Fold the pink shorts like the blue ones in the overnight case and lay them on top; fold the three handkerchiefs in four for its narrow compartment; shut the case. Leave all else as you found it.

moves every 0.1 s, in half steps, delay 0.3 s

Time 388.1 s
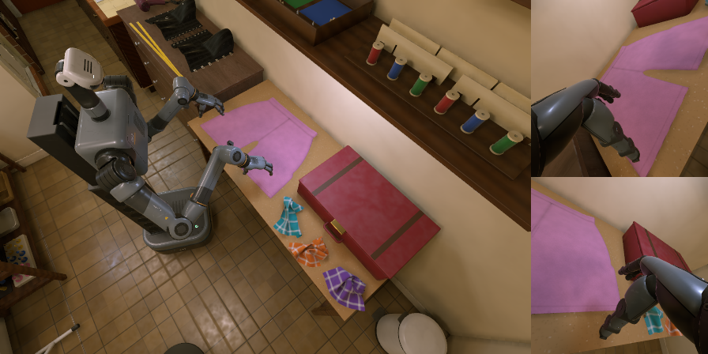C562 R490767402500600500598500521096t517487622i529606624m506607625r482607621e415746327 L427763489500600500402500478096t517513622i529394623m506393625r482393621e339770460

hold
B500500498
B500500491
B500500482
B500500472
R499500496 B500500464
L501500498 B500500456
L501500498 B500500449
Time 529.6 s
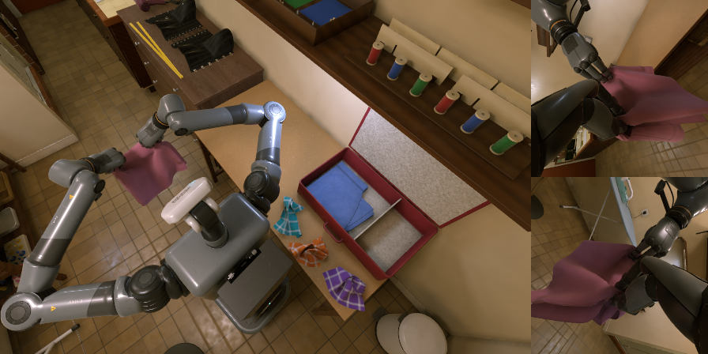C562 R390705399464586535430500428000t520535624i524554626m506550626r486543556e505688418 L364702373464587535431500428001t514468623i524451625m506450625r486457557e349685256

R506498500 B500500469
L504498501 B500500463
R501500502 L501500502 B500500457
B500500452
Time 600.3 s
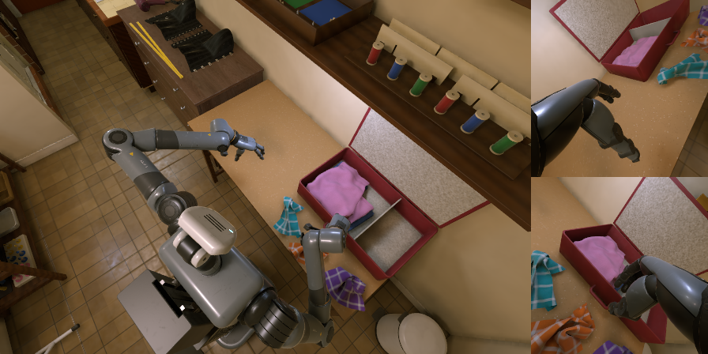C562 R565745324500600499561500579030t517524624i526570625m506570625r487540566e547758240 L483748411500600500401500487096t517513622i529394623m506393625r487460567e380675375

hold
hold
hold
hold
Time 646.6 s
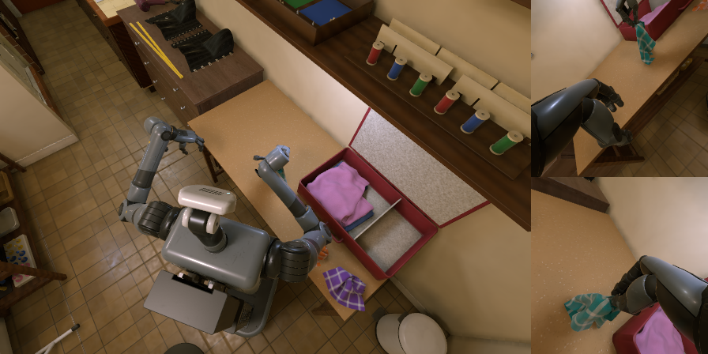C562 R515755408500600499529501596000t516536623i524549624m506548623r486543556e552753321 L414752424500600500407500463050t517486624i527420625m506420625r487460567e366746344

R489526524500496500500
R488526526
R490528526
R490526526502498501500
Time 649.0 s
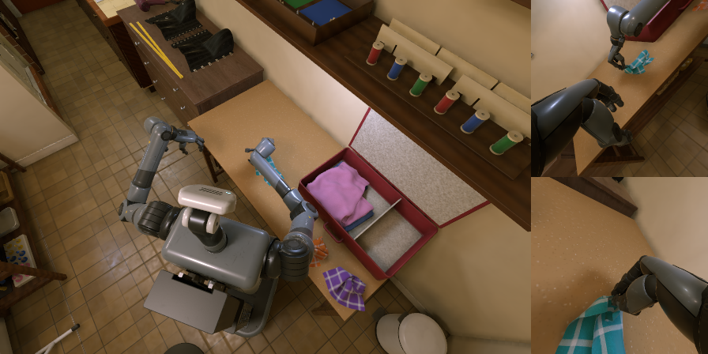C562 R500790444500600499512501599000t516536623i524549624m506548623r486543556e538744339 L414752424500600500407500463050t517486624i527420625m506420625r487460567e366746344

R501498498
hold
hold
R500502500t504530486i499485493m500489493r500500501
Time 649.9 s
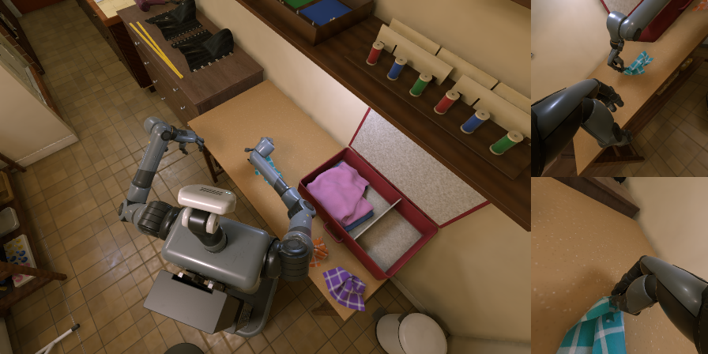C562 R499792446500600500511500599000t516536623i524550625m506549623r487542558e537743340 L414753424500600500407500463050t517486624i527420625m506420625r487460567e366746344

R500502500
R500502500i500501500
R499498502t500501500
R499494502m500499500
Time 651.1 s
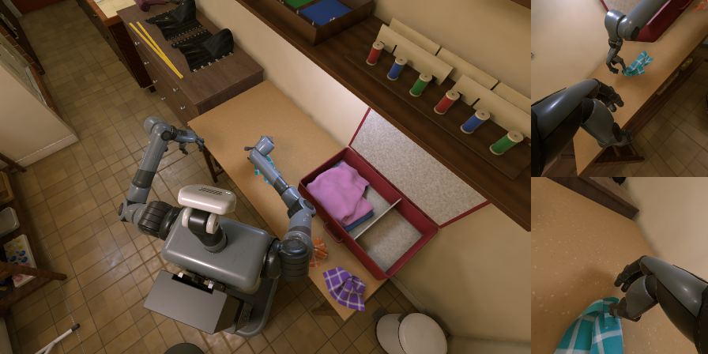C562 R499790447500600500511500599034t517522624i526572625m506572625r487540566e536742341 L414753424500600500407500463050t517486624i527420625m506420625r487460567e366746344

R502472492
R500472492
R500472492
R502472494
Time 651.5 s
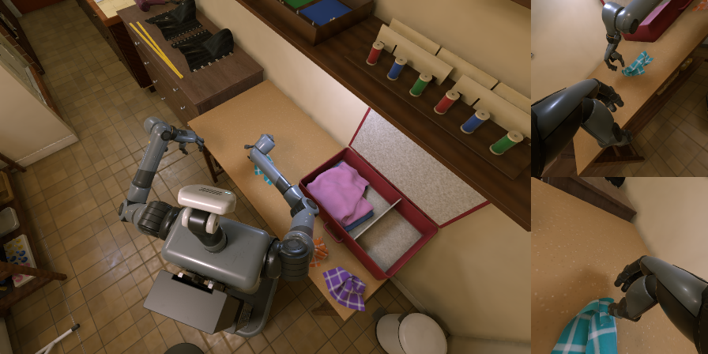C562 R500784445500600500511500599034t517522624i526572625m506572625r487540566e540741341 L414753424500600500407500463050t517486624i527420625m506420625r487460567e366747344

R501482496
R501494498
hold
hold
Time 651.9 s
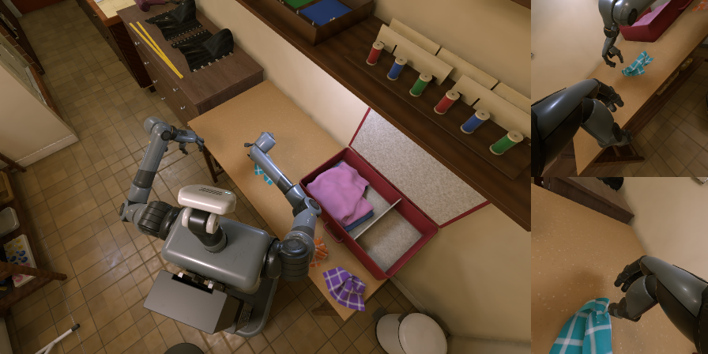C562 R500778444500600500511500599034t517522624i526572625m506572625r487540566e542740341 L414753424500600500407500463050t517486624i527420625m506420625r487460567e366747344

R512496472500494500500 L533508501500488500500t500495500i500503500m500503500
R523492444500488500500 L567518505500474500500t500493500i500505500m500505500
R532492434500488500500 L584522506502470501500m500505500
R532492434500488500500 L584522506502468501500t500496500i500505500m500505500
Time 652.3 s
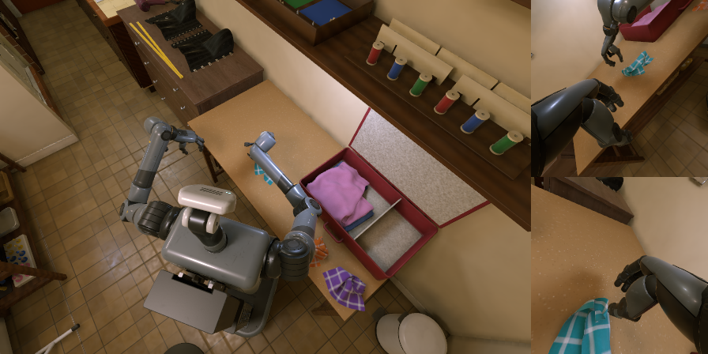C562 R500777443500600500511500599034t517522624i526572625m506572625r487540566e542740341 L414753424500600500408500462050t517486624i527420625m506420625r487460567e366747344

R527492435498486499500 L580522505502468499500t500496500i500502500m500502500r500500499
R525490436498486499500 L577524506502470499500t501487497i499507499m500506498r500500497
R525490436498486499500e548502449 L577524506502470499500t500498500i500502500m500502500r500500499
R527492435498486499500 L579522506502468501500t500503500r500500501
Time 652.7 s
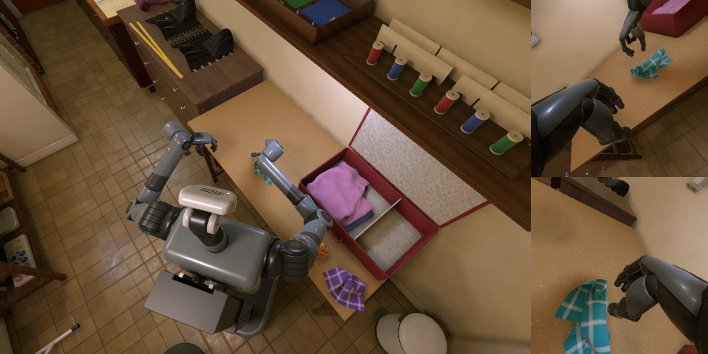C562 R507775429500600500501500600034t517522624i526572625m506572625r487540566e552745331 L432758426500600500419499441037t517479624i526426625m506426625r487460567e371750345

R530492434499486502500 L579522506500468500500m500498501
R527494435499486502500 L578524504502470501500i500499500m500499500
R521500442498484499500 L578528491502474501500
R520506445498482499500 L579532479502476501500
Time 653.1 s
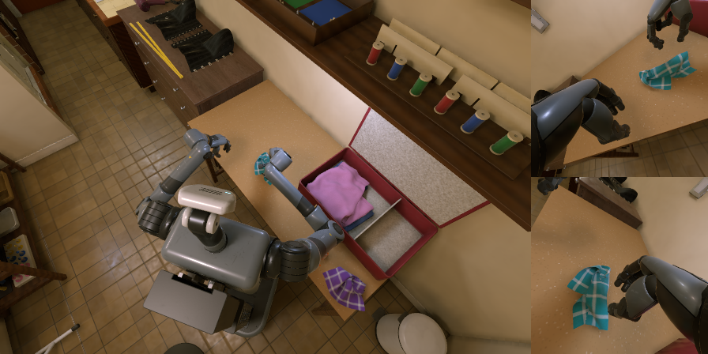C562 R512773415500600500490500600034t517522624i526572625m506572625r487540566e562746319 L449762427500600500435500424031t517476623i526429625m506429625r487460566e379754348

R520512447500480500500 L579534473500476500500
R519512449500480500500 L579534471501478498500
R519512449498480499500 L581536472502478501500
R518510453498482499500 L572532475502480501500
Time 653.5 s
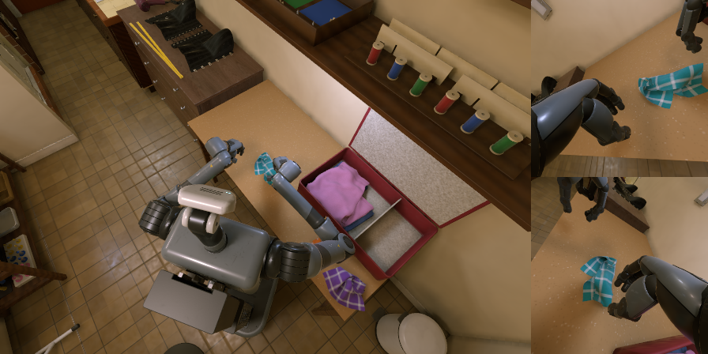C562 R517774402500600500478500598034t517522624i526572625m506572625r487540566e570746307 L467769425500600500452500412034t517478623i526428624m506428624r487460567e390759351

R510506472 L544518486500488500500
L514506496
R498500499
hold
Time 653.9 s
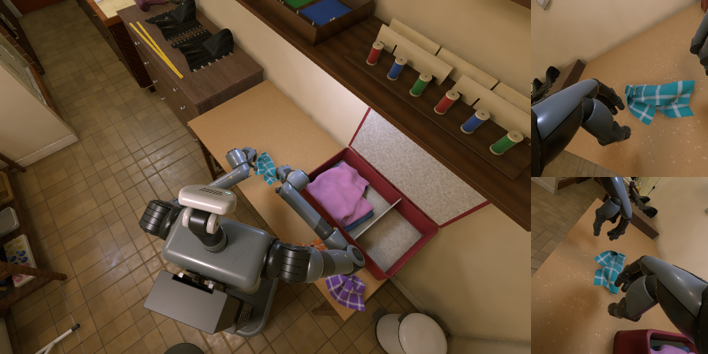C562 R521776392501600500465500594034t517522624i526572625m506572625r487540566e576743295 L483776420500600500467500406034t517478623i526428624m506428624r487460567e403762351

hold
hold
L502500499
R502500501 L502500499
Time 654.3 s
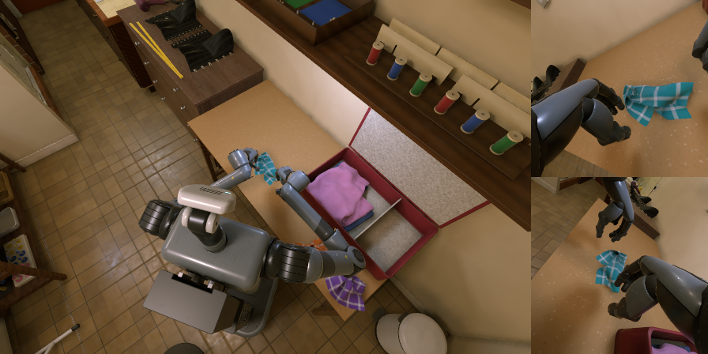C562 R521776391501600500465501594034t517522624i526572625m506572625r487540566e577742293 L483776420500600500467500406034t517478623i526428624m506428624r487460567e404763351

hold
hold
hold
R486508511500492500500t500503500i500499500m500499500 L501498504500506500500
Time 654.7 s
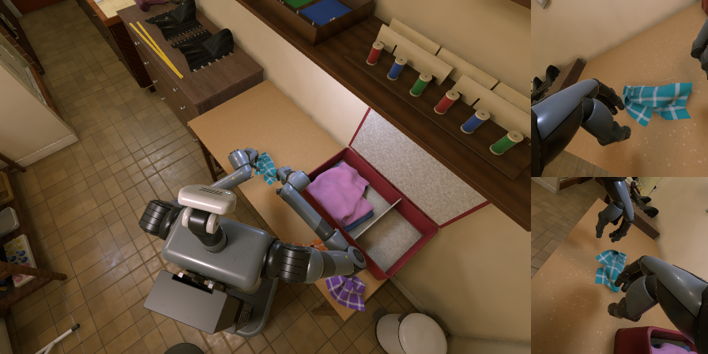C562 R522776391500600500465500594034t517522624i526572625m506572625r487540566e577742293 L484776420500600500467500406034t517478623i526428624m506428624r487460567e404763351

R472518523500484500500t500507499i500496500m500497499r500500499 L499498510501512498500
R466522530500482500500t500502500i500499500m500499500r500500501 L496498513501512498500
R466522530500484500500t500499500i500499500 L496498513500512500500
R467522528502484501500r500500501 L499498512500514500500
R469522526501484502500 L501498511500514500500
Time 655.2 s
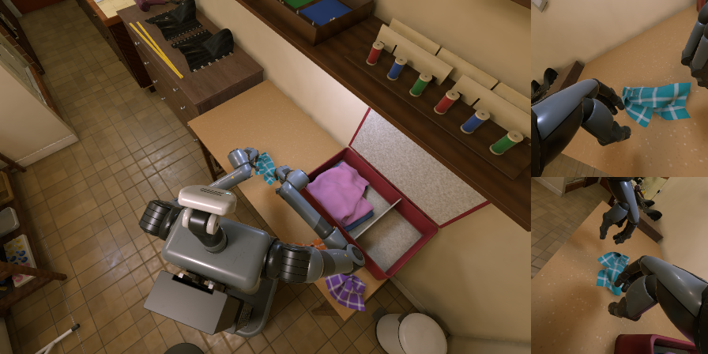C562 R519778393500600500459501591030t517524624i526571625m506571625r487540566e576743297 L484776420500600500463500407034t517478623i526428624m506428624r487460567e404762352

R469522528499484502500 L501496511500514500500
R469522528500484500500 L499496510500512500500
R469520528502482501500 L499498512500512500500
R470520525502484501500 L499498512499512498500
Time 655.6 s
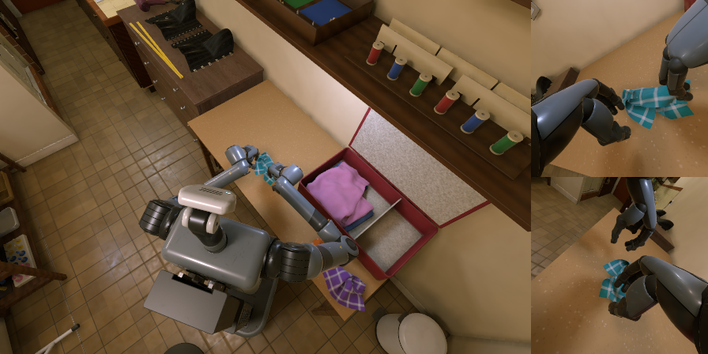C562 R512783400500600500448500585030t517524624i526570625m506570625r487540567e572744305 L484775423500600500454500411034t517478623i526428624m506428624r487460567e402761354

R483512514500492500500 L500498506499508498500
hold
hold
hold
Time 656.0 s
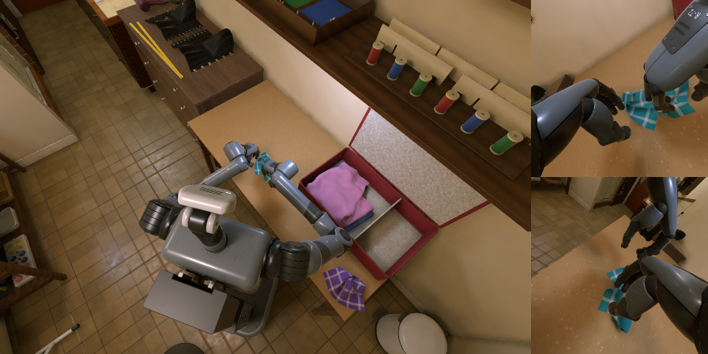C562 R505788406500600500438500578030t517524624i526570625m506570625r487540567e568745313 L484775426500600500445500416034t517478623i526428624m506428624r487460567e401759356

hold
hold
R498500501 L498502501
hold
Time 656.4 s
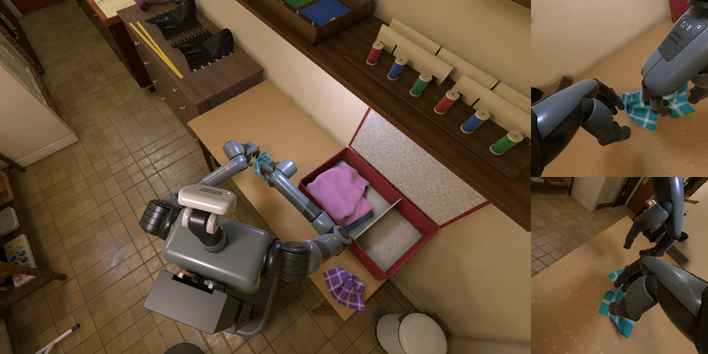C562 R504789406500600500437500577030t517524624i526570625m506570625r487540567e568745314 L484775426501600500444500417034t517478623i526428624m506428624r487460567e401759356

L498500499
hold
hold
R500512500t500502500i500498500m500498500
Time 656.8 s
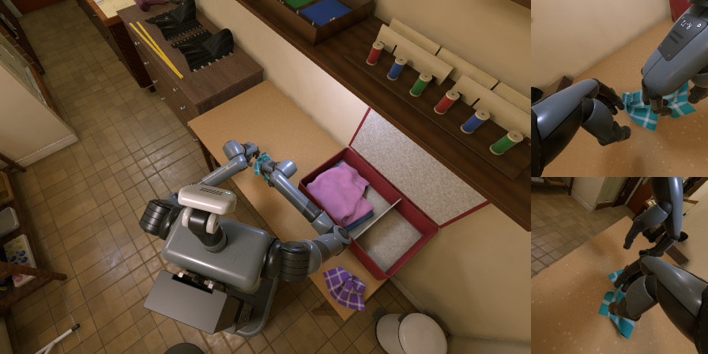C562 R504789407500600500437500578030t517524624i526570625m506570625r487540567e568745314 L483775426501600500444500417034t517478623i526428624m506428624r487460567e401759356

R502524501t500505499m500498499r500500499
R504530499t500502500m500498500
R502528499
R501524498
R500520500t500499500
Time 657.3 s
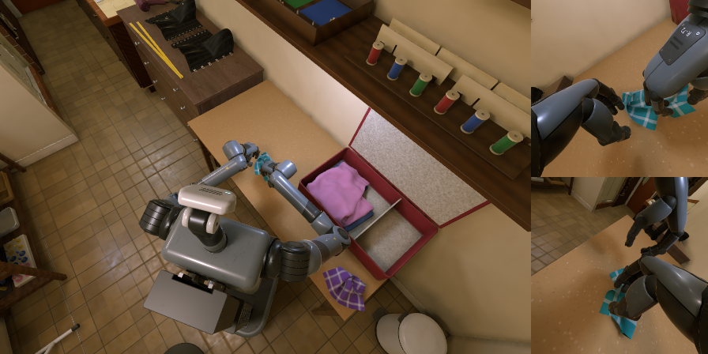C562 R504791407500600500437500578027t517525624i526569625m506569624r487540567e567746313 L483775426501600500444500417034t517478623i526428624m506428624r487460567e400759356

R500518500r500500501
R500516500
R500510500
hold
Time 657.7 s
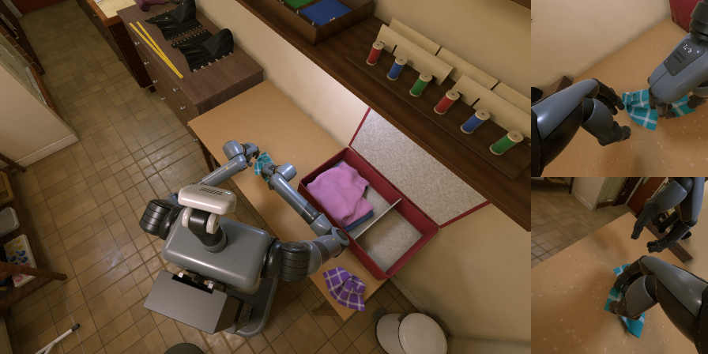C562 R504797407500600500437500577026t517526624i525568625m506568625r487540566e566747312 L483775426501600500444500417034t517478623i526428624m506428624r487460567e400759356

hold
hold
R500502500
hold
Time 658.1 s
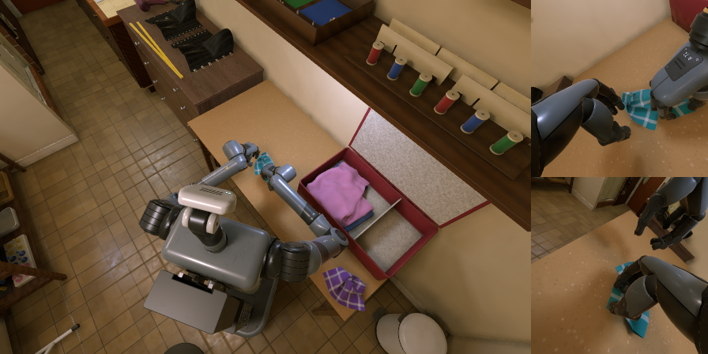C562 R504799407500600500437500578026t517525623i525568625m506568625r487540567e566748312 L483775426501600500444500417034t517478623i526428624m506428624r487460567e400759356

R500504500
R500504500
R500506500
R500506500
R501506498
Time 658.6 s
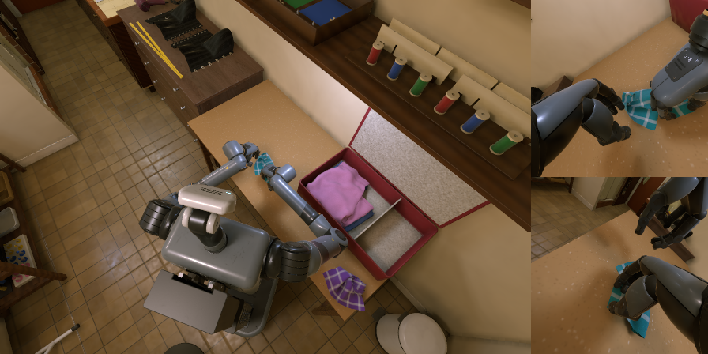C562 R505800407500600500437500578026t517525623i525568625m506568625r487540567e566748312 L483775426501600500444500417034t517478623i526428624m506428624r487460567e400759356

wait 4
Rt500501500
hold
hold
R500506500t500505500i500495500m500495500
hold
R498506501i499494500m500495500
Rt500505500i499494500m500495500
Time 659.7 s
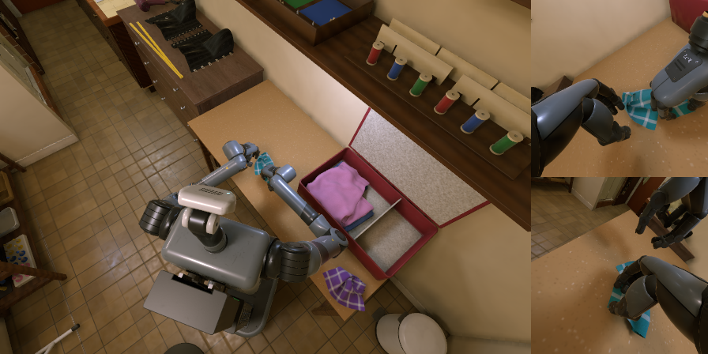C562 R505800407500600500437500578026t517525623i525568625m506568625r487540567e565748312 L483775426501600500444500417034t517478623i526428624m506428624r487460567e400759356

R499506502i499494500m500495500
R499506502500500500500t500505500i499493500m500495500
Rt500505500i499492499m500494500
R498506499t500506500i499492499m500494500
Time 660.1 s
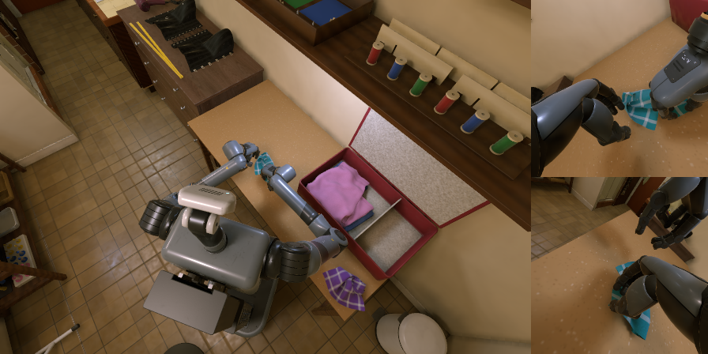C562 R504800407500600500437500578017t517529624i525563625m506562625r487540567e565748313 L483775426501600500444500417034t517478623i526428624m506428624r487460567e400759356

R500506500t500506499i499492499m500494499
R498506501t501507500i499494500m500494500
R497506503t501507499i500495499m500495500
Rt501507499m500496500
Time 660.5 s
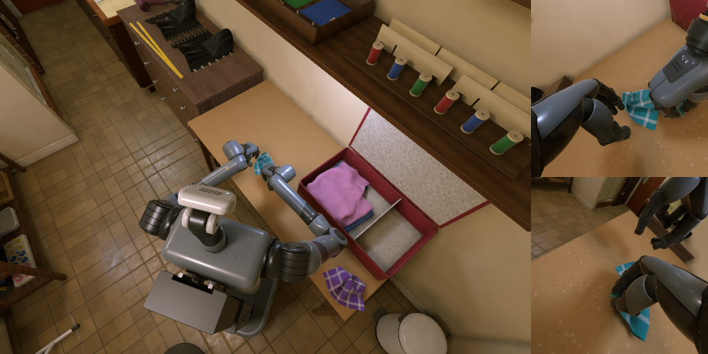C562 R504800407500600500437500578005t516533624i524555625m506555625r487540567e565748313 L483775426501600500444500417034t517478623i526428624m506428624r487460567e400759356

R498506501t500508499
hold
Rt501509499
Rt502512496i500497499m500496498r500500499
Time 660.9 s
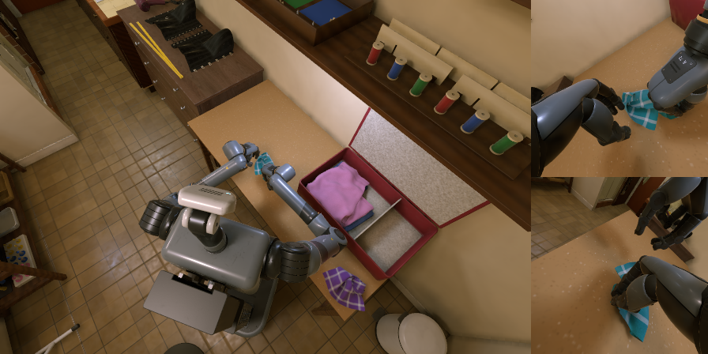C562 R504800408500600500437500578000t516536624i523547624m506549625r487540567e565748313 L483775426501600500444500417034t517478623i526428624m506428624r487460567e400759356

Rt504525490i499490496m500490494r500500497
Rt506536482i499484492m500485490
Rt506538481i499482491m500484490r500500497
Rr500500497
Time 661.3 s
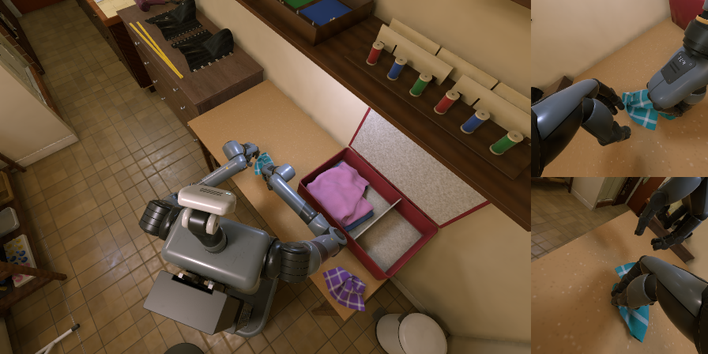C562 R503800408500600500437500578000t516538625i524548624m506548625r487540567e565748313 L483775426501600500444500417034t517478623i526428624m506428624r487460567e400759356

Rr500500497
Rt506531484i499485493m500489492r500500499
R501504498499500498500t503513493i500499498m500502497r500500502
Rt502491499i501515500m500519502r500500504
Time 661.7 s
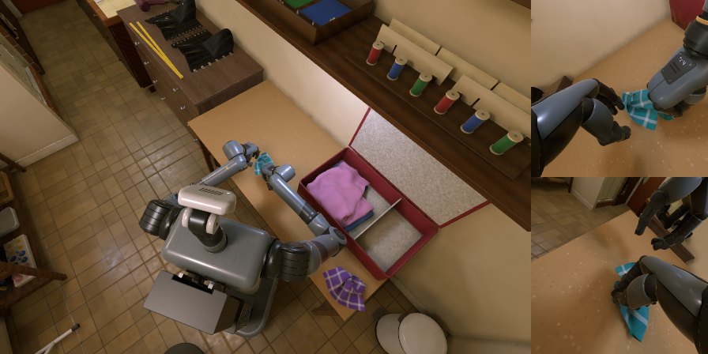C562 R503800408500600500437500578000t515542624i524548624m506546624r487541563e565748313 L483775426501600500444500417034t517478623i526428624m506428624r487460567e400759356

R501504498498500499500t501481500i502519500m500520501r500500505
R502504499496500499500t501482501i502519500r500500503
R502502499497500497500i502516501m500511501
R501504498497500497500i501512500m500507500
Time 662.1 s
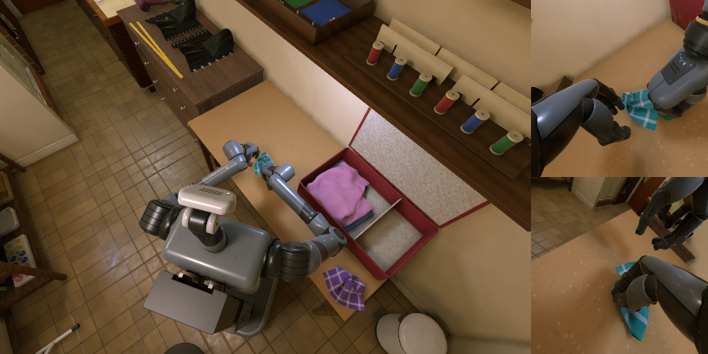C562 R504800408501600500437501578000t516542622i524552624m506552623r487540564e564748314 L483775426501600500444500417034t517478623i526428624m506428624r487460567e400759356

R501504498t500499500m500506500
R501504498496500499500i501506501m500504501
R501502498497500497500i500503501m500503501
R499504498497500497500
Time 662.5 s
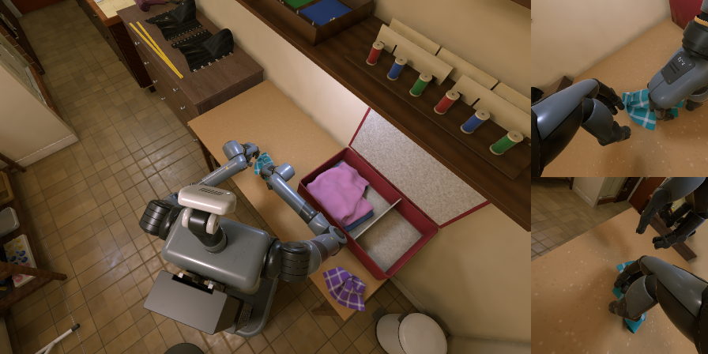C562 R504800407502600498437503578028t517525623i526571624m506568624r487540567e565748314 L483775426501600500444500417034t517478623i526428624m506428624r487460567e400759356

R501504498497500497500i500500501m500501501
hold
Ri500499501m500500501
Ri500498501m500499500
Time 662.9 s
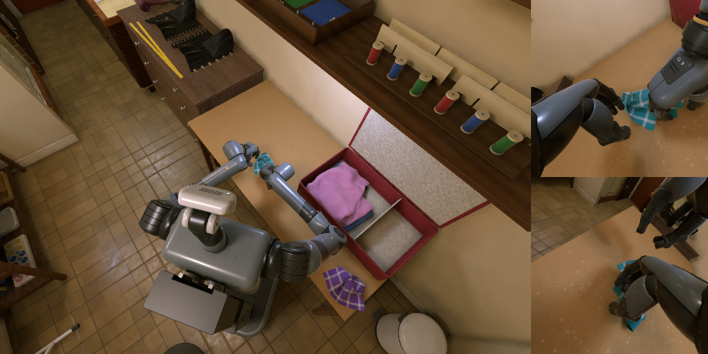C562 R504800407503600496437505578032t517524623i526574624m506571624r487540567e565747315 L483775426501600500444500417034t517478623i526428624m506428624r487460567e400759356

R501504498i500497500m500499500
Ri500497500m500499500
Ri500496500m500498500
hold
Ri500496500
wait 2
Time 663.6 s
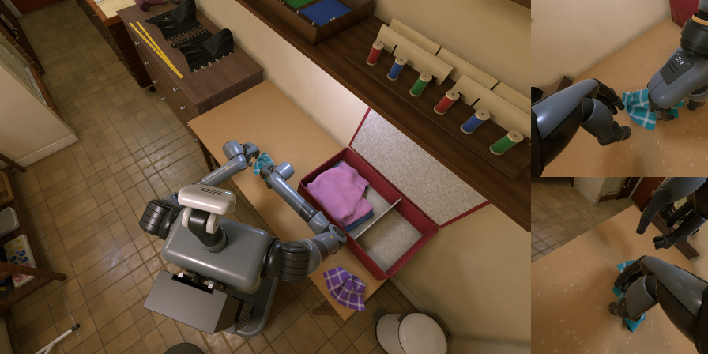C562 R504800407504600496437506578030t517524623i526571625m506570625r487540567e564747315 L483775426501600500444500417034t517478623i526428624m506428624r487460567e400759356

hold
R502506499i500498499
hold
R502508499
hold
Ri500501500
hold
Rm500501500
hold
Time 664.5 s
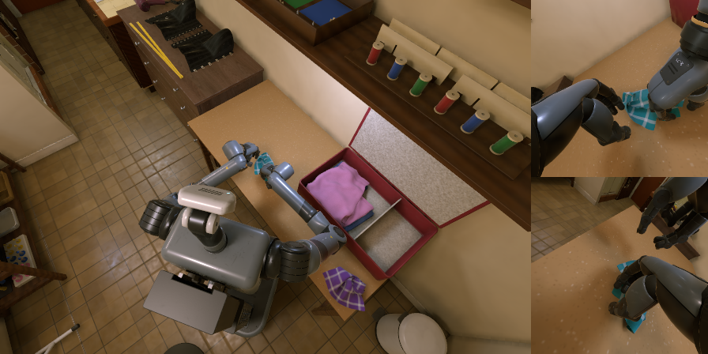C562 R504800407504600496437506577028t517524623i525568624m506569624r487540567e564747315 L483775426501600500444500417034t517478623i526428624m506428624r487460567e400759356

Ri500501500
Ri500502500
R504506495495500496500i500502501
R505506491492500493500
R506508487492500493500
R507508483
R509510482
R510508480i500498500
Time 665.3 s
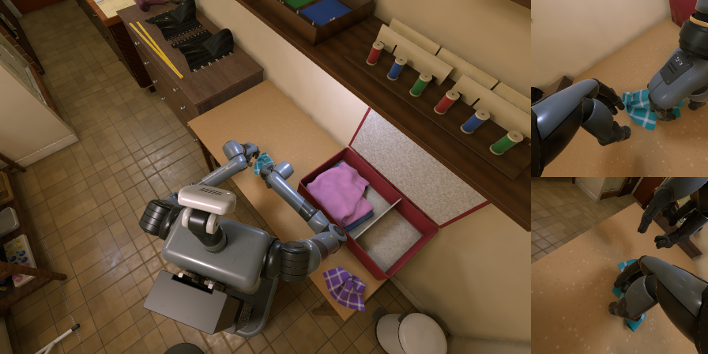C562 R504799406506600493437509577029t517524623i526571625m506570625r487540567e564747316 L483775426501600500444500417034t517478623i526428624m506428624r487460567e400759356

R510508480
R511508482i500497500
R511508484
R509508484i500497499
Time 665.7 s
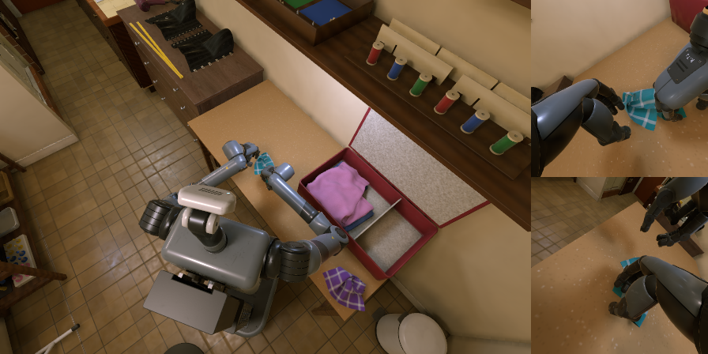C562 R506799403507599492437510577030t517524623i526571625m506570625r487540567e566746314 L483775426501600500444500417034t517478623i526428624m506428624r487460567e400759356

R509508482i500497499
R509506482
R509506484m500499500
R507506483
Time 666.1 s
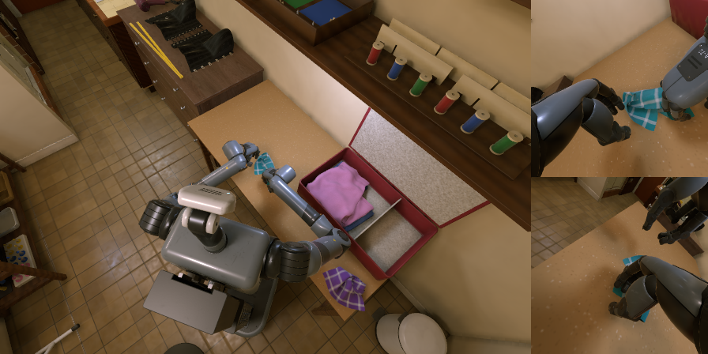C562 R507799400507599492437510577029t517524623i526569625m506570625r487540567e568746311 L483775426501600500444500417034t517478623i526428624m506428624r487460567e400759356

R507506483
R507506483
R507506483
R509506484
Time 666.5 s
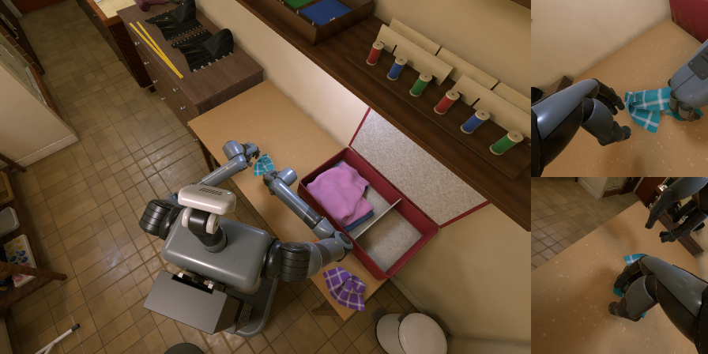C562 R509800397507599492437511577028t517524623i525568624m506569624r487540567e569746308 L483775426501600500444500417034t517478623i526428624m506428624r487460567e400759356

R508506486
Ri500500501
hold
hold
